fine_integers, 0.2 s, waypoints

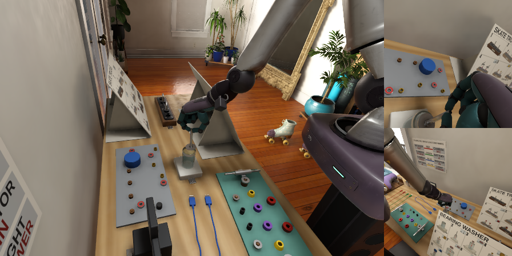R 451 -179 171, 4 -2 -100, 94 -34 5, 0, tips 18 35 106, 19 53 108, 6 45 62, -10 43 56, -22 42 51. Base. Camera 497 379 562, -7 -83 -56, -100 3 8
45120,-17860,17109,25334,17850,311,0,1772,3453,10637,1891,5283,10808,619,4494,6226,-1034,4274,5585,-2181,4164,5116,0,0,0

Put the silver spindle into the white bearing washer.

45282,-17955,14549,24933,17572,476,0,1834,3823,10463,1955,4867,10547,618,4497,6219,-1011,4224,5603,-2139,4159,5113,-12,0,0
